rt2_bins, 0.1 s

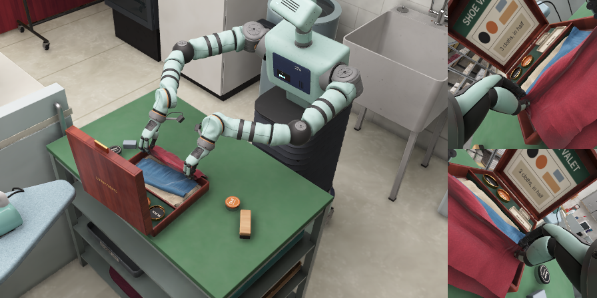R 718 -186 872, 8 1 -100, 99 8 8, 2, tips 14 37 103, 18 50 105, 4 53 104. L 699 21 873, 7 1 -100, -99 -8 -7, 0, tips 15 -40 102, 17 -52 105, 4 -45 104. Base. Camera 1533 911 2100, -55 -49 -67, -69 72 4

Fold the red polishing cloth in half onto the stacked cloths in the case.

0 138 129 123 129 123 128 255 128 128 128 128 128 128 128 128 128 139 129 123 130 123 128 255 128 128 128 128 128 128 128 128 128 128 128 128
